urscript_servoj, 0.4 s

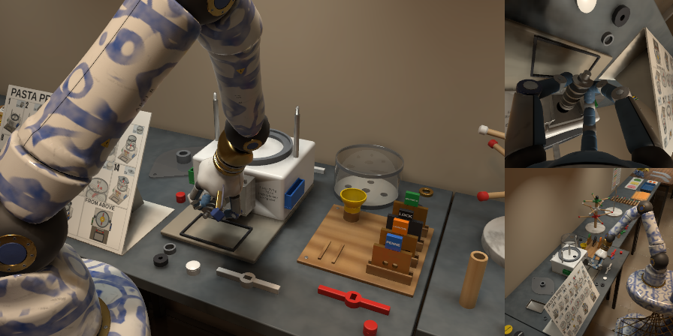R joints 58 38 34 122 30 26 -131, 473 -81 106, 31 43 -85, 20 84 50, 16, tips 0 -35 145, 5 4 146, -5 4 145. Torso joints 570. Base. Camera -327 -366 654, 85 20 -48, 22 -98 -2
servoj([1.0095, 0.6581, 0.5852, 2.1238, 0.5173, 0.4461, -2.2815])
rq_move(227)
set_thumb([0.000, -0.035, 0.145])
set_index([0.005, 0.004, 0.146])
set_middle([-0.005, 0.004, 0.145])
set_torso([0.570])
set_base([0.000, 0.000, 0.0000])

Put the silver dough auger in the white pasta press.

servoj([0.9560, 0.6924, 0.5752, 2.0770, 0.5114, 0.4363, -2.2472])
rq_move(203)
set_thumb([0.000, -0.007, 0.134])
set_index([-0.027, -0.016, 0.114])
set_middle([0.025, -0.015, 0.115])
